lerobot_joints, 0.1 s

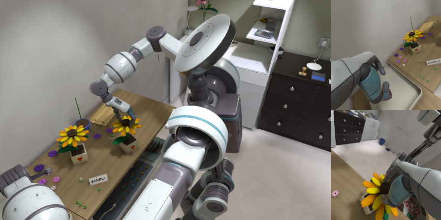R joints 107 42 -114 105 -61 90 55, 505 -189 229, -1 -1 -100, -100 -4 1, 48, tips 21 34 153, 34 101 155, 9 104 154. L joints 110 85 -101 112 91 -50 -3, 602 439 353, 0 0 -100, -87 49 0, 14, tips 24 -34 133, 26 -82 135, 9 -54 93. Torso joints 544. Base. Camera -88 828 1271, 24 -73 -64, -95 -31 0
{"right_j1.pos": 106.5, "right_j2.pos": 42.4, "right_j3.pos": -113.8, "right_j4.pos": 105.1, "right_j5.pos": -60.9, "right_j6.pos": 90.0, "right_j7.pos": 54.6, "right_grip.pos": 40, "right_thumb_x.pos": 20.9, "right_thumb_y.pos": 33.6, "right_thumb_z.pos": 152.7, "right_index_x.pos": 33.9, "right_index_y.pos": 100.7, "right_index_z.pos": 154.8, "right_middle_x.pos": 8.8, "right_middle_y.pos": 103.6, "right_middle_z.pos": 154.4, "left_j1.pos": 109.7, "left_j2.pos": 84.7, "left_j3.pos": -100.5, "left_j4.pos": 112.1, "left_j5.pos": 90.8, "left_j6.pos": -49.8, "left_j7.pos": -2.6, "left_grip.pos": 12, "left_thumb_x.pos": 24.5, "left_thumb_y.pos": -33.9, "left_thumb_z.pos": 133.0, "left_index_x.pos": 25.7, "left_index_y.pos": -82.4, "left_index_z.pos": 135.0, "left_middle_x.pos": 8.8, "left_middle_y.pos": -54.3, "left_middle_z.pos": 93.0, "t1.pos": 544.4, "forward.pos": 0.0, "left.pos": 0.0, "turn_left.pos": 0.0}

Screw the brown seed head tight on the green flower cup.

{"right_j1.pos": 106.1, "right_j2.pos": 46.1, "right_j3.pos": -113.1, "right_j4.pos": 105.3, "right_j5.pos": -57.4, "right_j6.pos": 83.2, "right_j7.pos": 65.5, "right_grip.pos": 28, "right_thumb_x.pos": 21.7, "right_thumb_y.pos": 36.0, "right_thumb_z.pos": 152.3, "right_index_x.pos": 33.5, "right_index_y.pos": 99.0, "right_index_z.pos": 154.8, "right_middle_x.pos": 8.5, "right_middle_y.pos": 100.0, "right_middle_z.pos": 153.9, "left_j1.pos": 109.7, "left_j2.pos": 84.7, "left_j3.pos": -100.5, "left_j4.pos": 112.2, "left_j5.pos": 90.8, "left_j6.pos": -49.9, "left_j7.pos": -2.6, "left_grip.pos": 12, "left_thumb_x.pos": 24.5, "left_thumb_y.pos": -33.8, "left_thumb_z.pos": 133.0, "left_index_x.pos": 25.6, "left_index_y.pos": -82.2, "left_index_z.pos": 134.9, "left_middle_x.pos": 8.8, "left_middle_y.pos": -54.3, "left_middle_z.pos": 93.2, "t1.pos": 544.4, "forward.pos": 0.0, "left.pos": 0.0, "turn_left.pos": 0.0}
